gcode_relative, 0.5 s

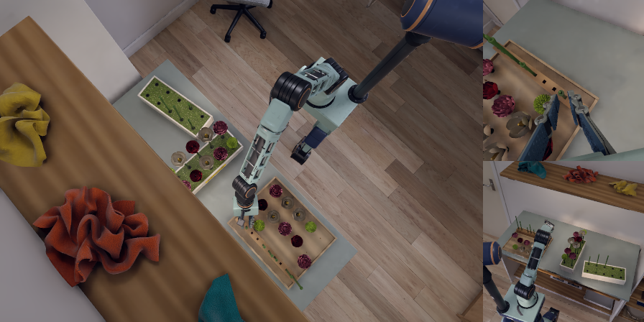R 680 137 104, 35 36 -86, 71 -70 0, 22. Base. Camera 647 80 1260, -13 -12 -98, -66 75 0

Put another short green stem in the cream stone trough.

G91 G1 X5.3 Y6.0 Z-14.0
